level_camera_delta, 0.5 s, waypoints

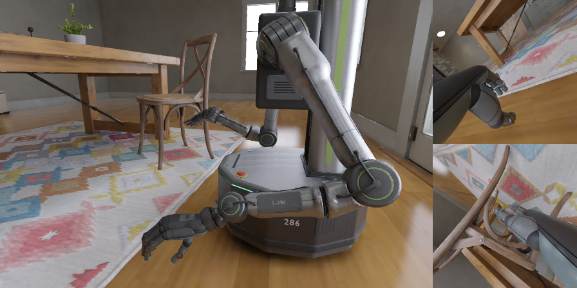R -126 194 1652, -39 -54 74, -30 84 46, 58, tips 81 105 104, 41 174 111, 7 187 116, -28 176 111, -59 147 98. L -151 483 621, -43 90 -1, 90 43 4, 55, tips 18 -19 148, 25 -92 149, 5 -92 149, -15 -93 145, -33 -95 130. Camera 613, 0 26 97, 100 0 0

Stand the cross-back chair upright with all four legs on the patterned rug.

done
